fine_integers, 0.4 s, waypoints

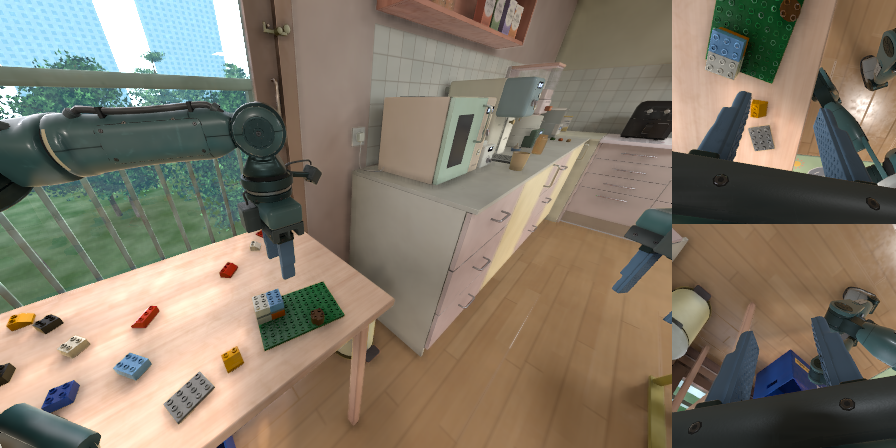R 447 -366 210, -3 6 -100, -92 -40 0, 46. L 393 186 221, 0 0 -100, -66 -75 0, 54. Base. Head 14 29. Camera 118 21 462, 85 20 -49, 23 -97 0
44742,-36580,20951,-25959,17035,902,4626,39285,18588,22061,-29380,11006,-31,5441,0,0,0,2359,5078

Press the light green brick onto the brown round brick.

44694,-36567,20988,-25959,17035,882,4626,39239,18597,22083,-29378,11008,-42,5441,-2047,2180,2145,2360,5077
